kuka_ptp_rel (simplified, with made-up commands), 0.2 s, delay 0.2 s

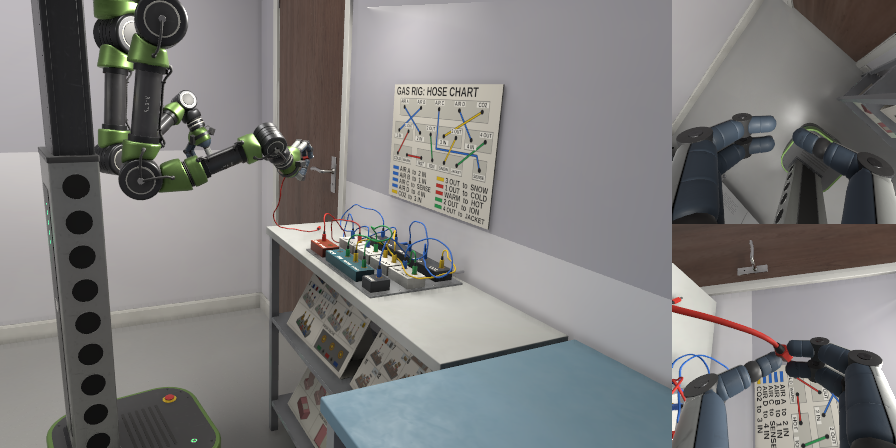R joints 12 -16 128 34 -74 -41, 532 -159 1137, 85 52 1, 0 -2 100, 3, tips 0 -11 129, 12 11 131, -12 8 130. L joints 26 -14 140 27 -110 100, 359 341 1058, 11 33 -94, 48 -84 -24, 16, tips 0 17 130, 12 -16 131, -12 -16 130. Torso joints 743. Base. Camera -287 -1556 1334, 54 81 -24, 84 -55 3

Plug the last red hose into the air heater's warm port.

R: PTP_REL {A1 -0.85, A2 -1.29, A3 0.30, A4 1.13, A5 1.08, A6 10.44}
R: GRIP(0.0)
